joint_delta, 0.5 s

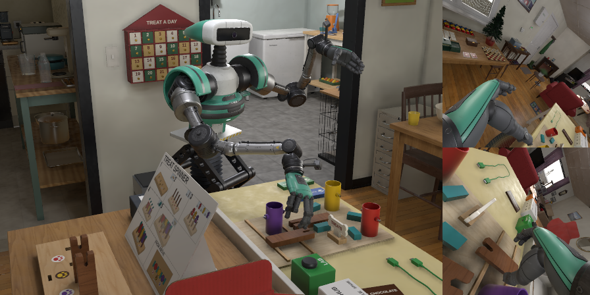R joints 63 32 -40 59 10 -76 36, 669 -403 884, -9 -35 -93, 88 -46 9, 72, tips 15 3 124, 24 90 126, 6 90 126, -10 40 66, -22 39 60. L joints 35 57 18 127 67 -82 97, 479 309 1234, 55 -75 -37, -77 -62 13, 96, tips 15 12 123, 21 -106 124, 4 -106 125, -13 -107 122, -28 -104 102. Torso joints 238. Base. Camera 1366 -1625 1592, -59 74 -32, 78 62 -1

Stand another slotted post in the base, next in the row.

R493497495489493515501498t500502500i500499500m500497500r500500500l501500500 B500500500
